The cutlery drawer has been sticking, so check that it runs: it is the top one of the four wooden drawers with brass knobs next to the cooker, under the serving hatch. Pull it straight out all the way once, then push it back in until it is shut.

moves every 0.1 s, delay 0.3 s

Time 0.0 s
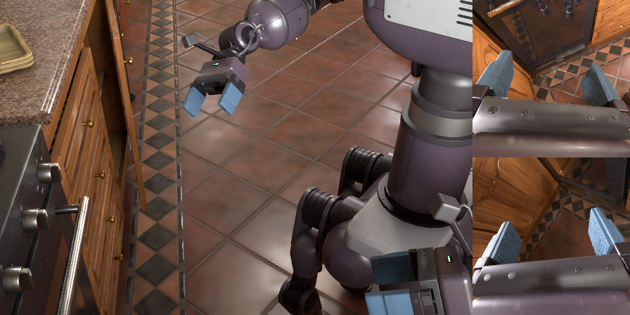C537 R482637470463545419427541555094e559603568 L541631353408536515529538588094e653643389

hold
R495502504500501499500
R488505510501503497500
R477510519501505494500
R468513526502506492496
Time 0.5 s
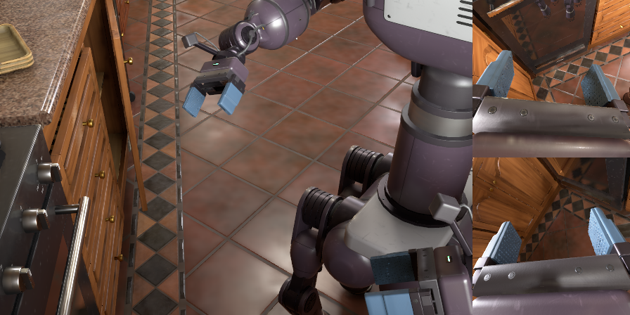C537 R482637470463545419427541555094e560603568 L541631353408536515529538587094e653643389

R461516532503508491500
R458517535503509490500
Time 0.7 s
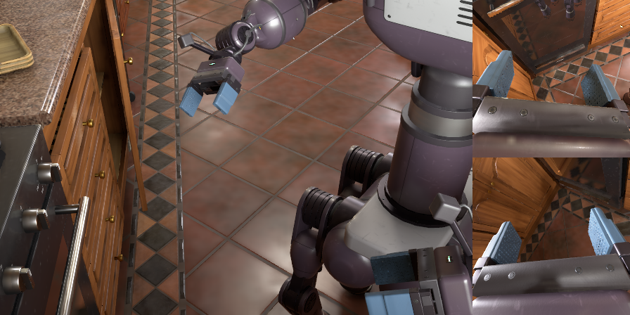C537 R479638473463547420430542558094e559603569 L541631353408535515529538588094e653643389

R457518536503511490500
R456518536503512490495
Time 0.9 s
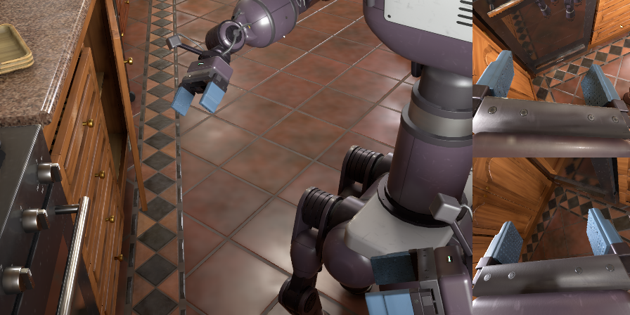C537 R472641479462550422435545561090e555602570 L541631353408536515529538588094e653643389

R456519536504513491500
R455518535504514492497
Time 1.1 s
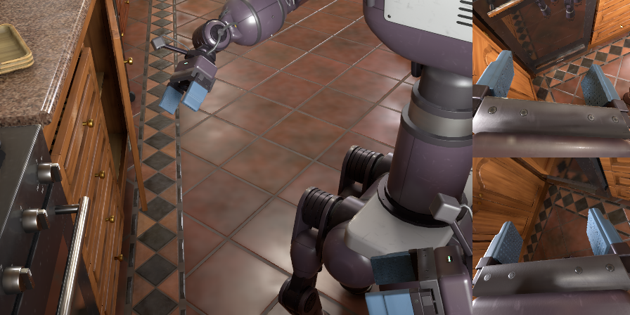C537 R463645486461555426443549566090e550601571 L541631353408535515529538588094e653643389

R455519535504515494500
R454519534503517497496
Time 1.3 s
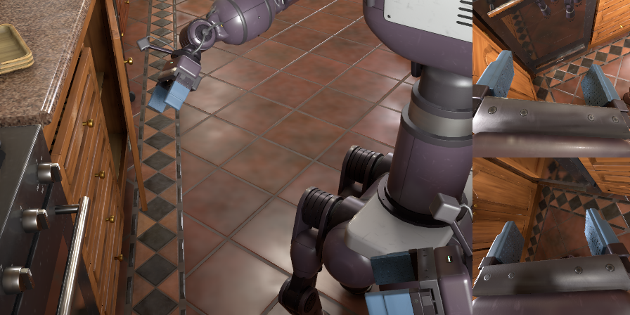C537 R454649493459559431452551572085e545602571 L541631353408536515529538588094e653643389

R454519532503518500500
R454518530502519502496
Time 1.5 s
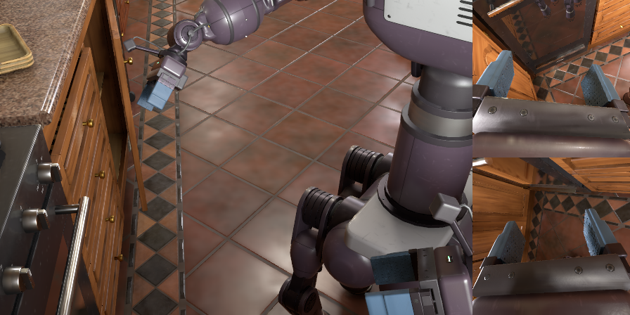C537 R445652500456563436462551577082e540602571 L541631353408536515529538588094e653643389

R459516525501516503500
R467514519501513504496
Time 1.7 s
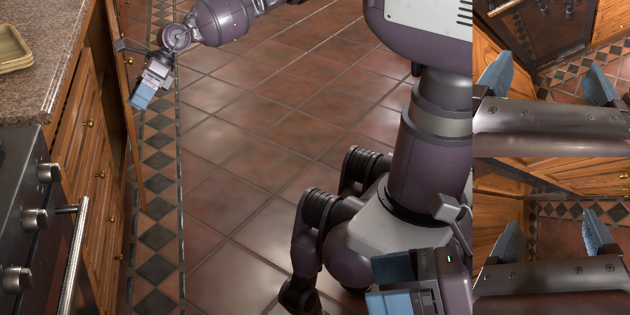C537 R436656507450565443473550582078e536604569 L541631353408536515529538588094e653643389

R477511512500509504500
R485508506500506503500
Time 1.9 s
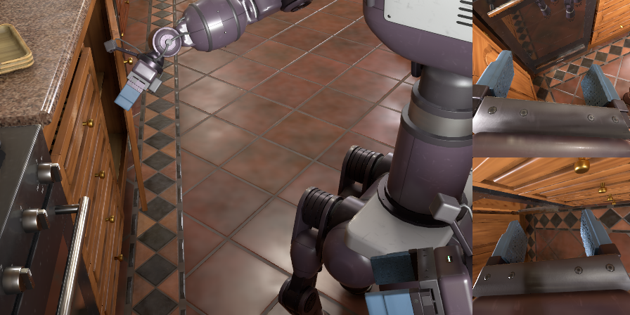C537 R427660513442565451483549585074e533608566 L541631353408536515529538588094e653643389

R492504502500503502500
hold
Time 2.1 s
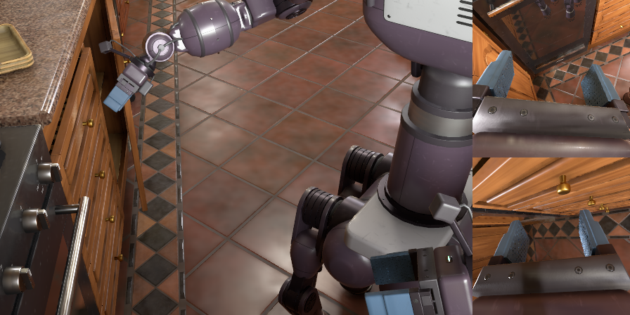C537 R420663516437564456488548587070e530611563 L541631353408536515529538588094e653643389

hold
R499501499500500500495
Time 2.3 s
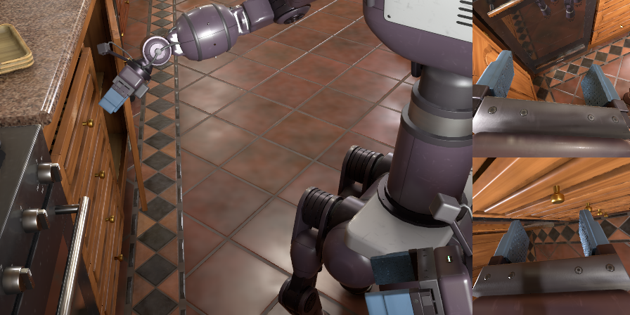C537 R418664517434562458490549587070e529614561 L541631353408536515529538588094e653643389

R495506498
R490511496500501500484
R484518494
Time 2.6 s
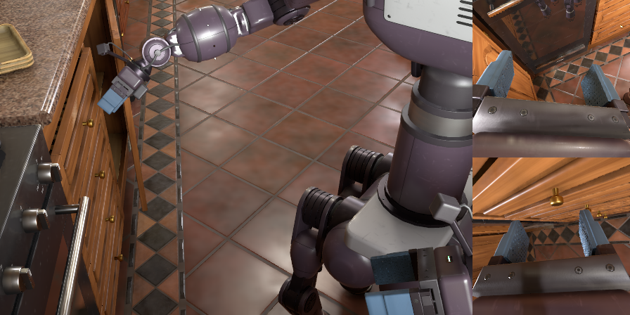C537 R418664517434562458490548587070e529614560 L541630353408535515529538588094e653643389

R480522492500500500487
R481521491
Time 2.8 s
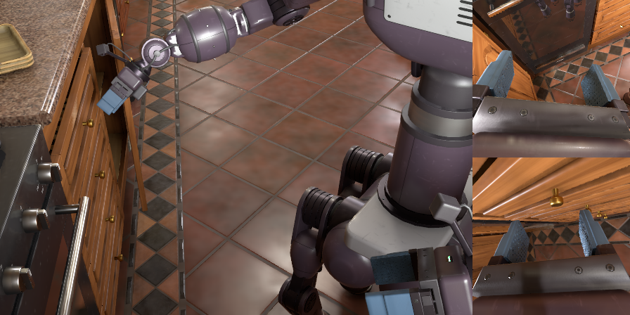C537 R417665517434562458490548587070e528615560 L541630353408535515529538588094e653643389

R484516492
R490510494
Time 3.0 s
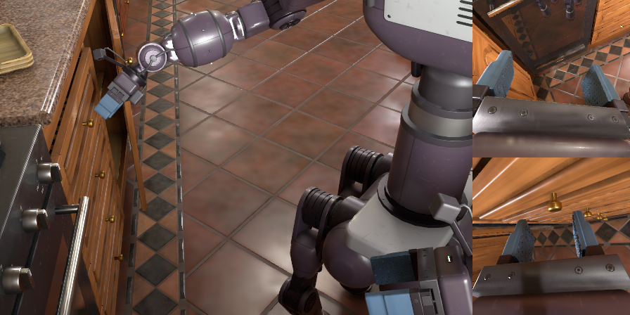C537 R414668515433562458491549587054e525617558 L541631353408536515529538588094e653643389

R493506496
hold
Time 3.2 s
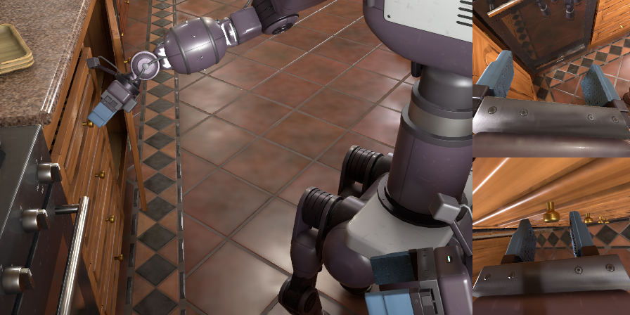C537 R410673514434562458491549587047e520618555 L541631353408536515529538588094e653643389

R499501499500500500497
hold
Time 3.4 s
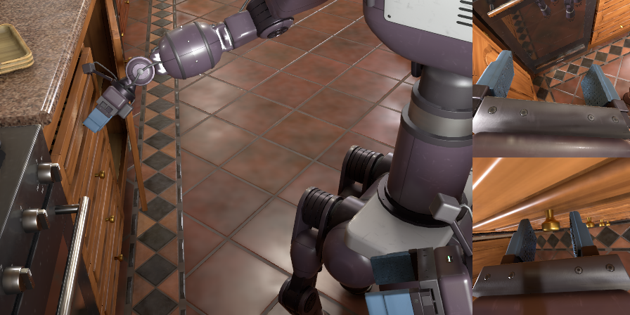C537 R407675512434562458490549587047e517619553 L541631353408536515529538588094e653643389

hold
R500500500500500500460
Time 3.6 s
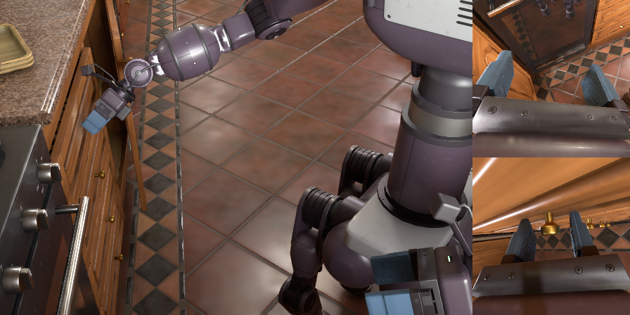C537 R407676512434562458491548587047e517620552 L541630353408535515529538588094e653643389

R500500500500500500460
R500500500500500500470
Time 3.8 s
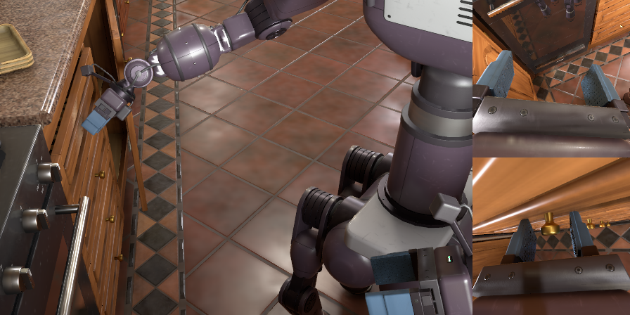C537 R407676512434562458491548587047e517620552 L541630353408535515529538588094e653643389

hold
hold
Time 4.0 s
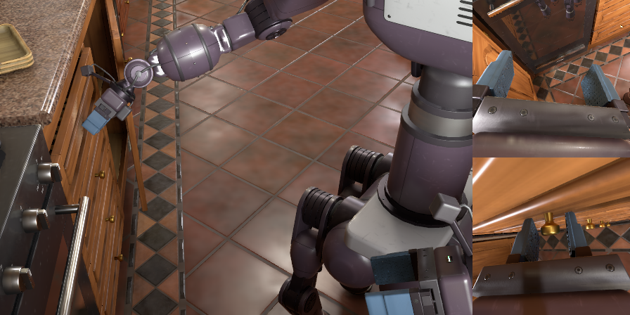C537 R407676512433562458491548587030e517620552 L541631353408536515529538588094e653643389

hold
hold
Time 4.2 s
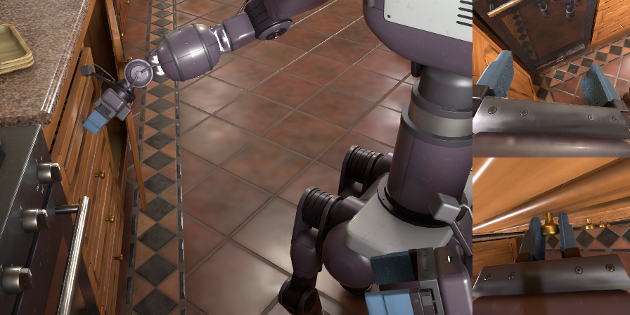C537 R407676512433562459491548587022e517620552 L541631353408536515529538588094e653643389

R508500500
R517500501
R531500503
R542500504
R551500505
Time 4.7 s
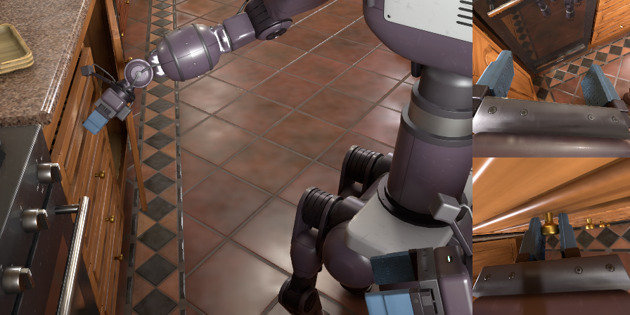C537 R407676512433562459491548587022e517620552 L540631353408536515529538588094e653643389

R558500505
R561500506
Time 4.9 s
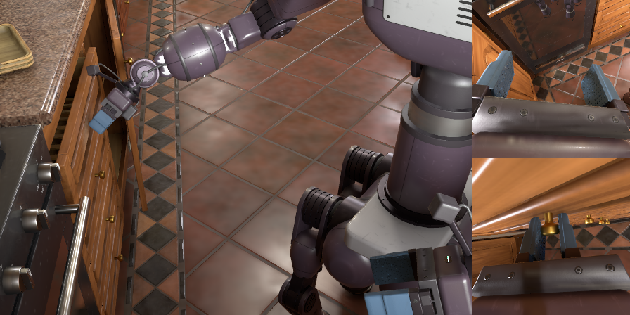C537 R412676512433562459491548587022e522620554 L540631353408536515529538587094e653643389

R562501506
R561501506
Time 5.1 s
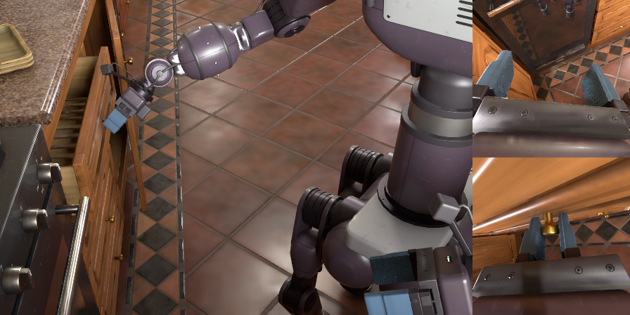C537 R421676513433562459491548587022e531620556 L540631353408536515529538588094e653643389

R561501506e551480509
R561501506e548475510
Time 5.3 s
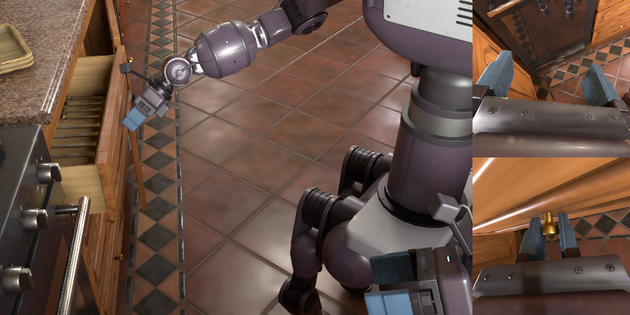C537 R433676515433562459491548587022e542619558 L540631353408536515529538588094e653643389

R562502506e545472510
R562502506e542467511
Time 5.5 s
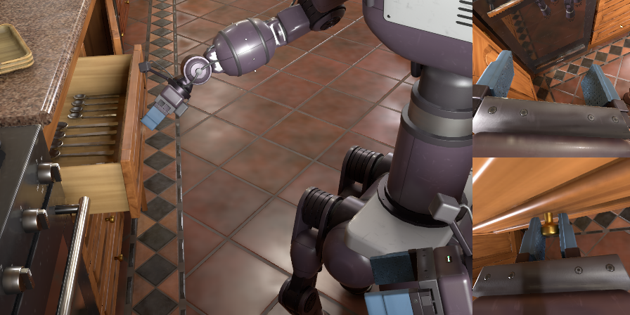C537 R442676516433562459491548587022e553616559 L540631353408536515529538587094e653643389

R562502505
R561502505
